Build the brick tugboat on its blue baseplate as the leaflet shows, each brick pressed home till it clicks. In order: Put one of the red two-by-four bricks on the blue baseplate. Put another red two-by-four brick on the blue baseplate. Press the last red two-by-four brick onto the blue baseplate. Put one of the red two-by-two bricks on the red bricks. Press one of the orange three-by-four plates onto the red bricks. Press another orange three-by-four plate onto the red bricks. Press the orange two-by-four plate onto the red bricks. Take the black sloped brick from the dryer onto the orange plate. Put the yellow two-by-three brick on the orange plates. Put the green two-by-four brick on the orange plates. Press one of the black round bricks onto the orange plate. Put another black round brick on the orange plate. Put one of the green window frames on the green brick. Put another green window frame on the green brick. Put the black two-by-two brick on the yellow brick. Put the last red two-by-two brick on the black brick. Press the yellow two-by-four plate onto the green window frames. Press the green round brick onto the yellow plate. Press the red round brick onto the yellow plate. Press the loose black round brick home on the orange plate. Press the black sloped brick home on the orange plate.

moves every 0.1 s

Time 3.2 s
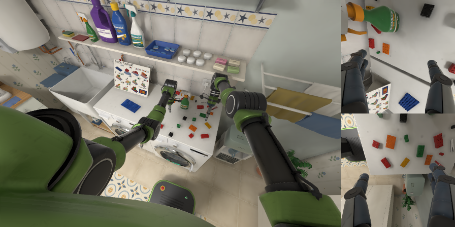C555 R568676378500600499532500595126t500425646i512574647m488574647e566586315 L504695413515588545472548417126t500575645i512426647m488426647e473636319 E519555

R500498496 L500499498
R500499496
R500500497501499500500
R500502499503496501500
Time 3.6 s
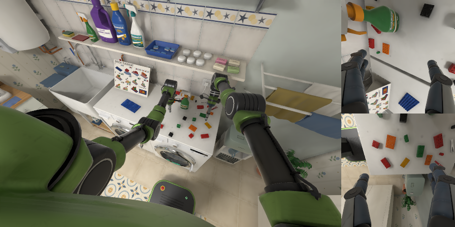C555 R568676379500600500532500595126t500425646i512574647m488574647e566587315 L504695412515588545472548417126t500575645i512426647m488426647e473636319 E519555

R500504503505493502500
R500507506507489503500
R501510507508486504500e500531491
R501511508510483504500e500533491
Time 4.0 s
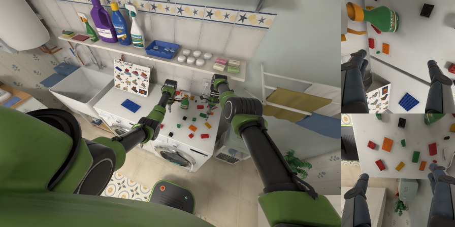C555 R568679382496600507519494598126t500425646i512574647m488574647e566591314 L504695412515588545472548417126t500575645i512426647m488426647e473636319 E519555

R500512508511480504500e499535488
R500512507512477504500e499537486
R499513505513474504500
R499512502513471503500
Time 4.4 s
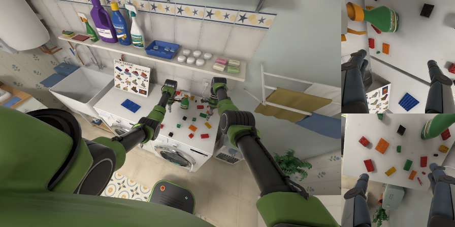C555 R568684386487597518493481598126t500425646i512574647m488574647e565605309 L504695412515588545472548417126t500575645i512426647m488426647e473636319 E519555

R499511498513469503500
R500510493512467502500
R501509487511465501500
R502508480510464499500
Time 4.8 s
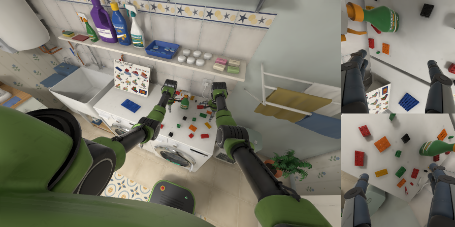C555 R568688384476594524457467584126t500425646i512574647m488574647e565620300 L504695412515588545472548417126t500575645i512426647m488426647e473636319 E519555

R503506474509463497500
R504504467507463496500
R505501461505463494500
R507499455503464493500
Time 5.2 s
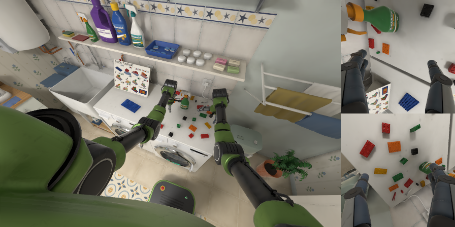C555 R569689373471593520424465555126t500425646i512574647m488574647e563636287 L504695413516588545472548417126t500575645i512426647m488426647e473636320 E519555

R509497450501465492500
R511495447499466491500
R513493444498468490500
R514491443497470489500
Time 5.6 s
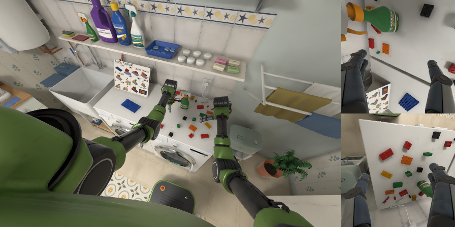C555 R573687356475596509406474521126t500425646i512574647m488574647e562647272 L504695413516588545472548417126t500575645i512426647m488426647e473636320 E519555

R515489444496473489500
R515487446495476489500
R515486449494478490500
R514486452494481491500
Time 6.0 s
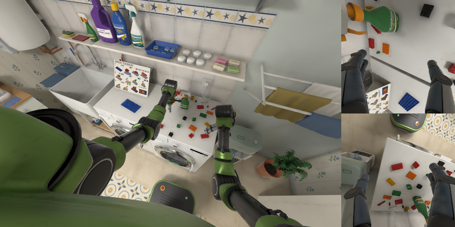C555 R578684340485599500401485497126t500425646i512574647m488574647e560654258 L504695413516588545472548417126t500575645i512426647m488426647e473636320 E519555

R512486457494484491500
R511487462495487492500
R509489469496490493500
R507491476496492495500
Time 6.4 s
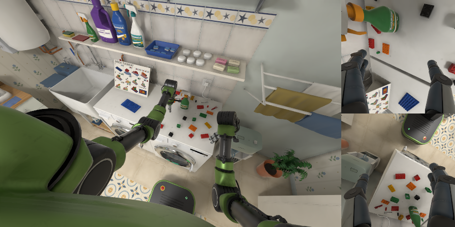C555 R583679325496600492402495479126t500425646i512574647m488574647e559657248 L504695413515588545472548417126t500575645i512426647m488426647e473636320 E519555

R504494483497495497500
R502496491
hold
hold
hold
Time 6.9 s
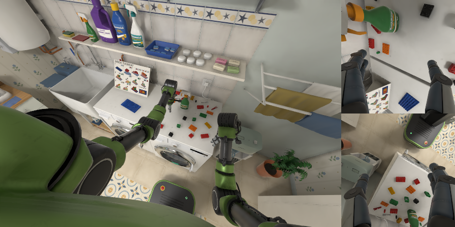C555 R584678322498599490403496476126t500425646i512574647m488574647e559658246 L504695413515588545472548417126t500575645i512426647m488426647e473636320 E519555

hold
hold
R499499498
R499499497
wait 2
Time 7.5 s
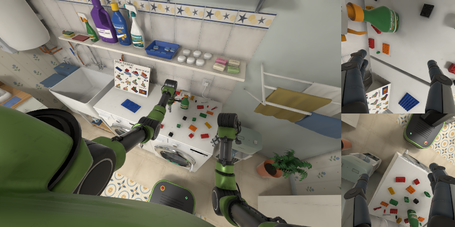C555 R584678322498599490403496476126t500425646i512574647m488574647e559658245 L504695413515588545472548417126t500575645i512426647m488426647e473636320 E519555

hold
R512492490502500500500t500505500i500495500m500495500 L494505483501497497500
R524484481504501500500t500512500i500488500m500488500 L489512464502495495500
R535476470506502500500 L483520440503493493500
R537473465507502499500t500511499i500489499m500489499 L480522425504492493500
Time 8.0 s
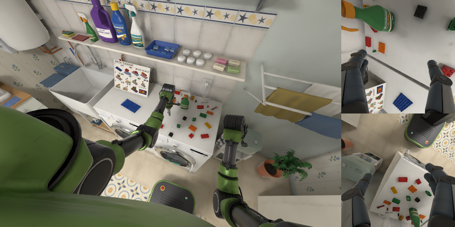C555 R590674317498600493403497477111t500435646i512563647m488563647e560659241 L502698403517586547478550416126t500575645i512426647m488426647e469645309 E519555

R534474464506502498500t500511500i500489500m500489500 L477525411504492495500
R528478469505502498500t500511500i500489500m500489500 L475528403503493497500
R517486480t500512500i500488500m500488500 L473533400504494499500
Rt500511500i500489500m500489500 L471538402504495501500
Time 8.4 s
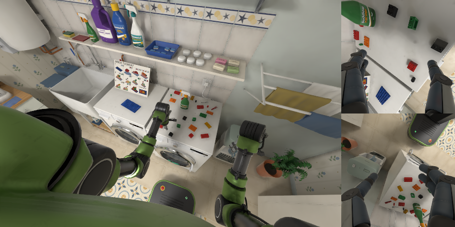C555 R600666307499600500402499479086t500448646i512551647m488551647e561660237 L494708374517583553487555417126t500575645i512426647m488426647e458659278 E519555

R502498498500500499500t500511500i500488500m500488500 L469546406505496502500
Rt500512500i500488500m500488500 L467553411505498503500
Rt500512500i500488500m500488500 L467562417506501503500
Rt500503500i500498500m500498500 L466569423507503503500
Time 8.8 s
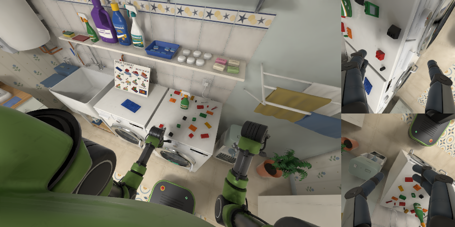C555 R601666307500600500402500479058t500462646i512537647m488537647e561660237 L483725343513580558488559420126t500575645i512426647m488426647e446659245 E519555

Rt500512498i500490499m500490499 L467574426507505502500
Rt500502500i500499500m500499500 L468576428507506501500
Rt500512497i500490498m500490498 L469574427507507500500
Rt500500501i500499500m500499500 L471570426507507499500
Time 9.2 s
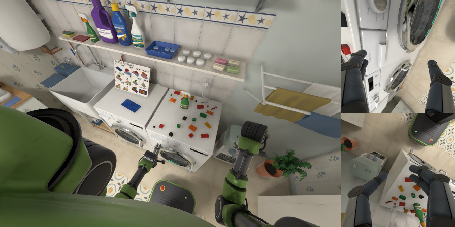C555 R601666307500600500402500479045t500469645i512531646m488531646e561660237 L472751319515576564482565427126t500575645i512426647m488426647e439653228 E519555

L474560429506507498500
Rt500496501 L478549435505506498500
L482536446504505498500
Rt500499500 L486527455503504499500e492496494
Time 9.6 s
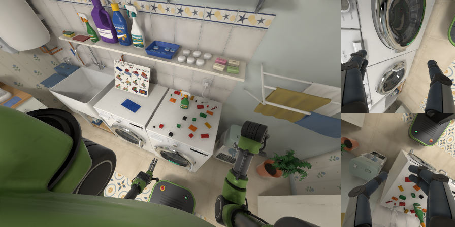C555 R601666307500600500402500479045t500468645i512530646m488530646e561660237 L465769297522571567478571433126t500575645i512426647m488426647e436650221 E519555

L491516472e492498498
L496508486501501500500
hold
L500500499
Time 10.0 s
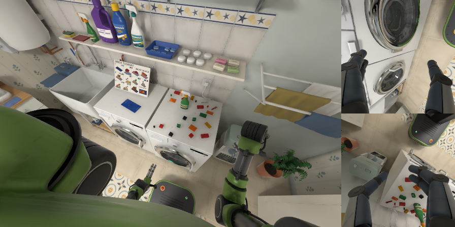C555 R601666307500600500402500479045t500468645i512530646m488530646e561660237 L462773290523569568477572434126t500575645i512426647m488426647e434649220 E519555

hold
hold
hold
hold
R499503499 L500502500e505503498
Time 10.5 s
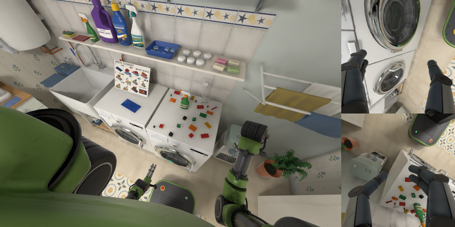C555 R601666307500600500402500479045t500468645i512530646m488530646e561660237 L462773290523570568477572434126t500575645i512426647m488426647e433649221 E519555

R499508499e500507499 L500507500e505508498
R500514499e500514499 L500514500e504514499
R500520499e500520499 L500521499e501521500
R500526499e499525498 L500527499e501526502
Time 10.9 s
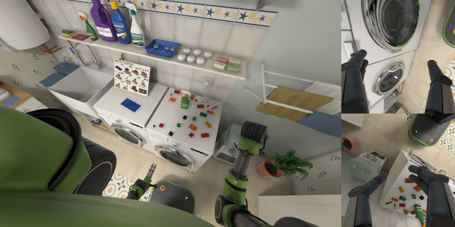C555 R601666307500600500402500479045t500468645i512530646m488530646e561660237 L462773290523570568477572434126t500575645i512426647m488426647e435650220 E519555

R500532499e499527496 L500532500e502529505
R500531500e499527497 L500531500e502529504
R500529500e499526498 L500528500e501527502
R500524500e500526500 L500524499e500525499
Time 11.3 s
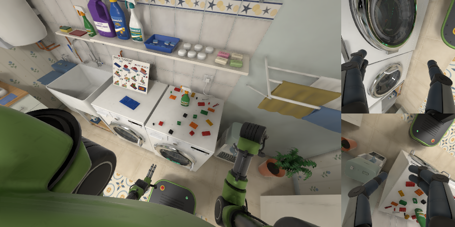C555 R601668307500600500402500479045t500468645i512530646m488530646e561660236 L462775290523570568477572434126t500575645i512426647m488426647e435650222 E519555

R500524499e500526500 L500524500e500525499
R500525499e500526500 L500526500e500526500
R499525499e500526500 L500526500e500526500
R499526499e500526499 L500526500e500526500
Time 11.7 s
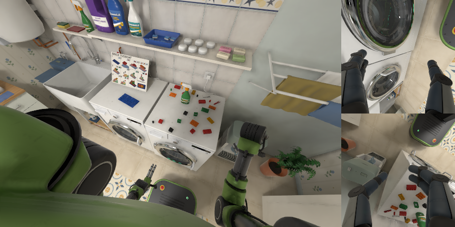C555 R601668307500600500402500479045t500468645i512530646m488530646e561660236 L462775290523570568477572434126t500575645i512426647m488426647e435650222 E519555

R499525500e500526500 L500524499e499525499
R500526499e500526500 L500525499e500526500
R500525500e500526500 L500526499e500526500
R500525499e500526500 L500526500e500526500
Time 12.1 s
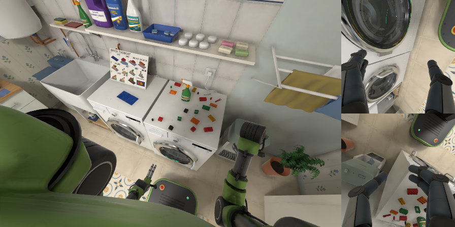C555 R601668307500600500402500479045t500468645i512530646m488530646e561660236 L462775290523570568477572434126t500575645i512426647m488426647e435650221 E519555

R500525499e500526500 L500525500e500526500
R500525499e500526500 L500525500e500526500
R500525499e500526500 L500525499e500526499
R500525500e500526501 L500525499e500526499
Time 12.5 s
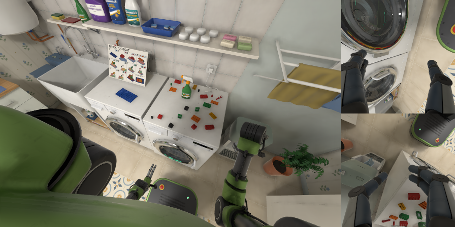C555 R601668307500600500402500479045t500468645i512530646m488530646e561660236 L462775290523570568477572434126t500575645i512426647m488426647e435650221 E519555

R500525500e500526501 L500525500e500526499
R500523500e501526502 L500523500e499525498
R500518499e501525503 L500519500e498523495
R500512499e501518503 L500512499e498516496
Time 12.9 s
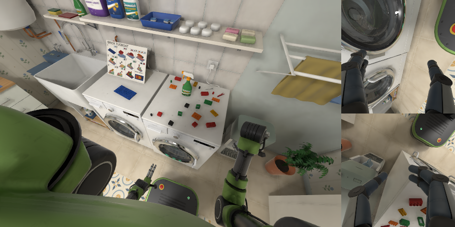C555 R601667307500600500402500479045t500468645i512530646m488530646e561660237 L462774290523570568477572434126t500575645i512426647m488426647e435650221 E519555

hold
hold
hold
E499500
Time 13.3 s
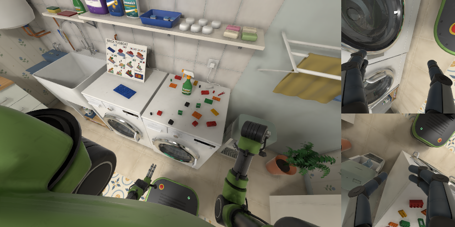C555 R601666307500600500402500479045t500468645i512530646m488530646e561660237 L462773290523569568477572434126t500575645i512426647m488426647e434649220 E519555

E486498
E461494
E436490
E425488
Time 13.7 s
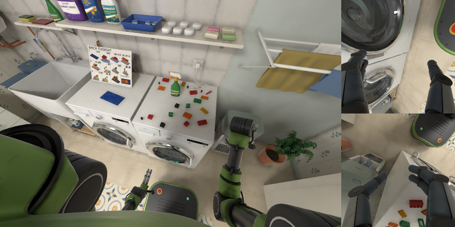C554 R588666322500600500407500464045t500468645i512530646m488530646e559660246 L454773283512570571488572432126t500575645i512426647m488426647e437650209 E510553

E439490
hold
hold
hold
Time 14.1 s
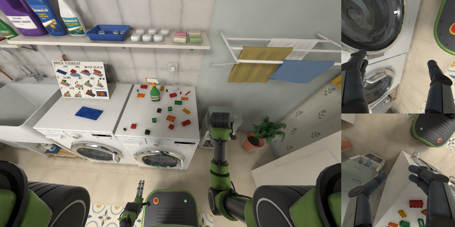C552 R571667335500600500414500449045t500468645i512530646m488530646e556661256 L446774274500570572500572430126t500575645i512426647m488426647e442650199 E500552

L500500500
hold
hold
R499498501
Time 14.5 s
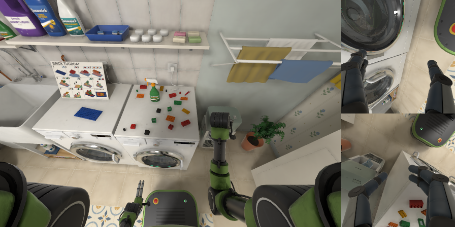C552 R571667335500600500414500448045t500468645i512530646m488530646e556661256 L446774274500570572500572430126t500575645i512426647m488426647e441650199 E500552

R495490511
R490483525500499500500
R484486545500494500500
R479495560500488500500
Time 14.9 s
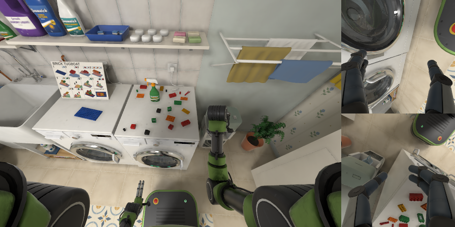C552 R567663345500600500416500446045t500468645i512530646m488530646e555659265 L446774274500569572500572431126t500575645i512426647m488426647e441650199 E500552

R475504571500482500500 Le504500500
R473507575501478500500
R472509576501475501500
R472509576501474501500
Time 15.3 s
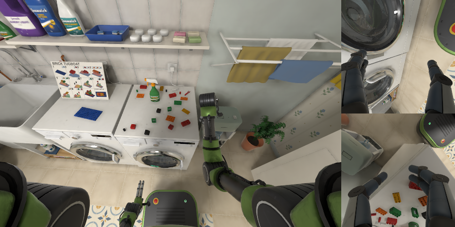C552 R558665370500600499433499426045t500468645i512531646m488531646e553653281 L446774273500570572500572430126t500575645i512426647m488426647e441650199 E500552

R472509576501473501500
R472509576502473501500
R472509576502473501500 Le504500499
R473509575502475501500
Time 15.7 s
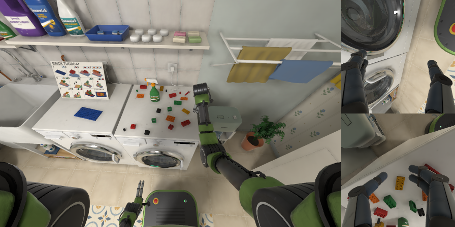C552 R549669396500600498459499409046t500468645i512531646m488531646e550644298 L446774273500570572500572430126t500575645i512426647m488426647e441650199 E500552

R475509571502478500500
R477508566502483500500
R480507556502489500500
R483505545502494501500
